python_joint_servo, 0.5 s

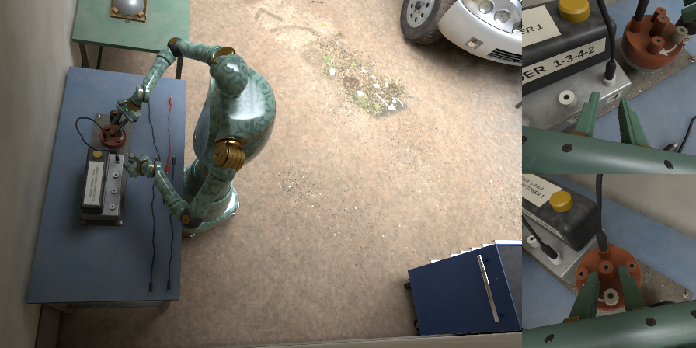R joints 58 38 -87 100 42 -44 44, 513 -72 184, 55 46 -69, 71 -69 11, 28. L joints 28 42 -61 110 34 -53 40, 446 111 145, 58 -42 -70, -64 -77 -7, 26. Torso joints 469. Base. Camera 312 930 1924, -26 -40 -88, -96 5 26
right.servo_j([1.019, 0.657, -1.513, 1.742, 0.742, -0.772, 0.773])
right.gripper.move(0.028)
left.servo_j([0.487, 0.727, -1.067, 1.925, 0.589, -0.918, 0.696])
left.gripper.move(0.026)
torso.move(0.469)
base.move(0.000, 0.000, 0.000)

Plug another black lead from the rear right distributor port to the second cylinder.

right.servo_j([1.227, 0.743, -1.706, 1.797, 1.137, -0.981, 0.485])
right.gripper.move(0.035)
left.servo_j([0.625, 0.778, -1.174, 2.028, 0.932, -1.331, 0.667])
left.gripper.move(0.033)
